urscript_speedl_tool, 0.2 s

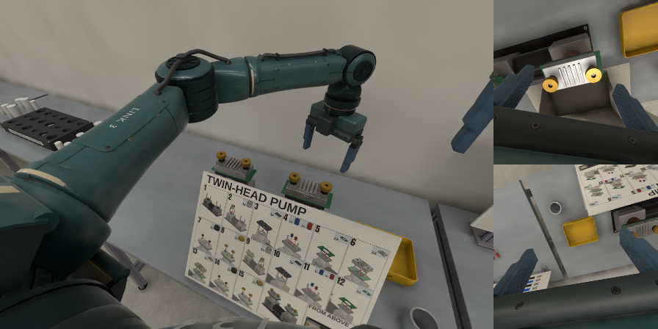R 294 131 170, 0 100 0, -88 0 48, 110. L 195 323 422, -1 100 0, 59 0 -80, 105. Base. Head 29 40. Camera 608, 0 64 77, 100 0 0

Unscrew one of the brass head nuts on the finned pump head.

speedl(in_tool([0.000, 0.000, 0.000, 0.00, 0.00, 0.00]), a=5) # right
rq_move(0) # right
speedl(in_tool([-0.119, -0.078, 0.082, 0.02, -0.01, 0.43]), a=5) # left
rq_move(105) # left
set_base([0.000, 0.000, 0.00])
set_head([0.00, 0.00])
